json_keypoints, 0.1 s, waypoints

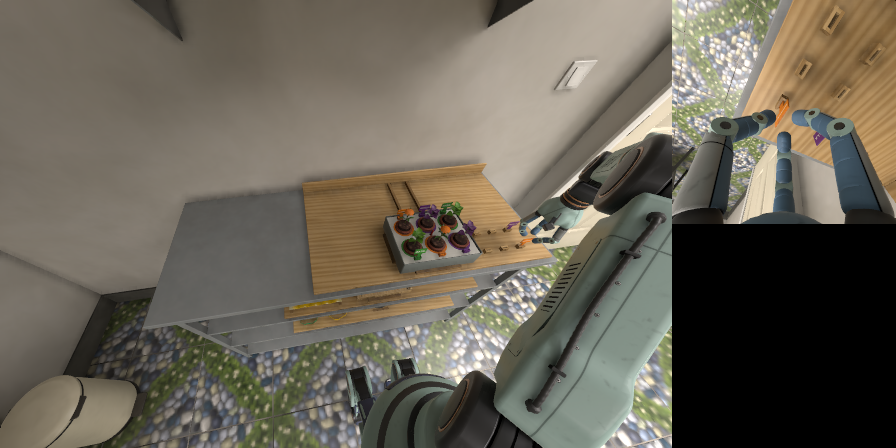R 352 -486 83, 1 1 -100, 100 -1 1, 23, tips 0 -20 147, 16 10 147, -17 10 147. Base. Camera 48 198 668, 60 -10 -79, -16 -99 0
{"arm": {"points": [350.9, -486.9, 202.7, 330.5, -486.0, 82.6, 373.2, -486.4, 82.9], "thumb": [0.0, -19.5, 146.6], "index": [16.5, 9.7, 146.7], "middle": [-16.8, 9.9, 146.7]}, "base": [0.0, 0.0, 0.000]}

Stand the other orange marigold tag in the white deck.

{"arm": {"points": [350.9, -486.9, 198.8, 334.9, -486.1, 78.6, 368.7, -486.4, 78.9], "thumb": [0.0, -14.5, 146.6], "index": [12.5, 6.7, 146.7], "middle": [-12.8, 6.9, 146.7]}, "base": [0.1, -0.8, 0.000]}
